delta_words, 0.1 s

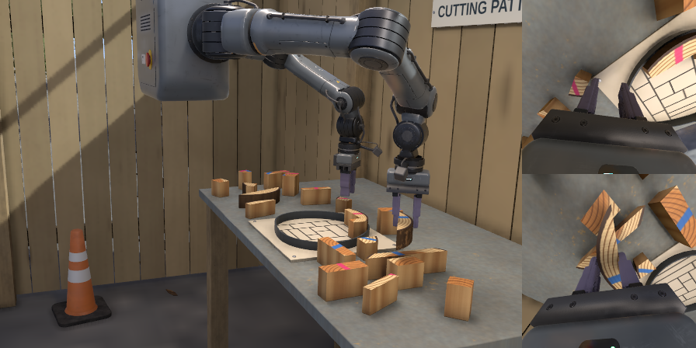R 349 388 1267, 1 100 0, -96 1 26, 35. L 280 426 1714, 1 100 -1, -47 0 -88, 37. Base. Camera 520, 0 21 98, 100 -1 0

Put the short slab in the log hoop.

R left 44 away 48 cw 17 close 8 L left 1 down 1 away 49 cw 12
